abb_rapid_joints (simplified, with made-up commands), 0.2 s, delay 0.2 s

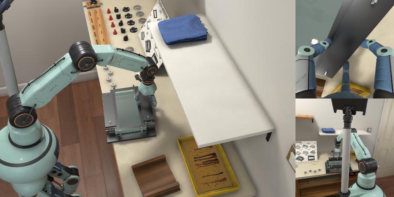R joints -10 44 75 0 57 14, 567 110 86, -7 1 -100, 100 -7 -7, 71, tips 0 -41 149, 37 26 148, -36 25 148. Torso joints 284. Base. Camera 318 -1151 1491, 14 67 -73, 97 -23 -3
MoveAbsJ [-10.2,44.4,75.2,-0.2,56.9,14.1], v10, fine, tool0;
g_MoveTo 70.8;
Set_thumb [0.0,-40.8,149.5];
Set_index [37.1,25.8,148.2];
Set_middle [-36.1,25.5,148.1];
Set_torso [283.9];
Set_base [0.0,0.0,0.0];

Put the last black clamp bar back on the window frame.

MoveAbsJ [-10.1,43.9,76.4,-0.2,56.1,13.9], v30, fine, tool0;
g_MoveTo 55.5;
Set_thumb [0.0,-20.4,145.1];
Set_index [32.9,14.3,147.0];
Set_middle [-31.5,13.3,146.7];
Set_base [0.1,0.1,0.0];
